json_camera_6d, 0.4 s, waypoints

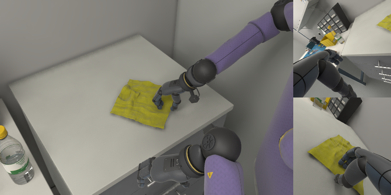R 72 30 989, -3 71 70, -94 -26 21, 27, tips 17 21 105, 26 63 107, 7 63 107. L 40 196 661, -1 71 70, 99 8 -7, 83, tips 17 11 104, 26 -92 107, 7 -92 107. Camera 725, 1 -72 -70
{"right": {"position": [0.072, 0.030, 0.989], "rotation": [-0.334, 0.656, -0.677, -0.942, -0.257, 0.215], "gripper": 0.027, "thumb": [0.017, 0.021, 0.105], "index": [0.026, 0.063, 0.107], "middle": [0.007, 0.063, 0.107]}, "left": {"position": [0.040, 0.196, 0.661], "rotation": [0.109, -0.695, 0.711, 0.994, 0.080, -0.073], "gripper": 0.083, "thumb": [0.017, 0.011, 0.104], "index": [0.026, -0.092, 0.107], "middle": [0.007, -0.092, 0.107]}}

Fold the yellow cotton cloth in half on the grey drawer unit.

{"right": {"position": [0.073, 0.033, 0.992], "rotation": [-0.333, 0.657, -0.676, -0.943, -0.252, 0.219], "gripper": 0.019, "thumb": [0.017, 0.024, 0.106], "index": [0.026, 0.057, 0.107], "middle": [0.007, 0.057, 0.107]}, "left": {"position": [0.039, 0.195, 0.662], "rotation": [0.108, -0.690, 0.715, 0.994, 0.080, -0.074], "gripper": 0.083, "thumb": [0.017, 0.011, 0.104], "index": [0.026, -0.092, 0.107], "middle": [0.007, -0.092, 0.107]}}
